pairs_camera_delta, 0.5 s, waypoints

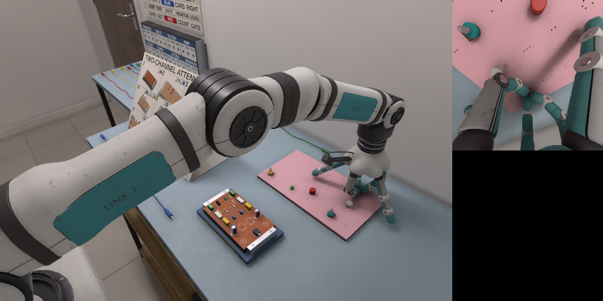R 353 109 780, 7 79 61, 78 -42 46, 4, tips 0 -10 133, 112 -36 130, 6 8 134, -6 8 133, -107 -35 134. Base. Camera 1403, -7 -79 -61

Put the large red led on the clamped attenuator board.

position x=-1 y=-10 z=-9 grip=-4 thumb thumb_x=+0 thumb_y=+2 thumb_z=-1 index index_x=-6 index_y=+2 index_z=+4 middle middle_x=-2 middle_y=-2 middle_z=-2 ring ring_x=+2 ring_y=-2 ring_z=-2 little little_x=-1 little_y=+0 little_z=-1 | base forward=+0 left=+0 turn_left=+0.0
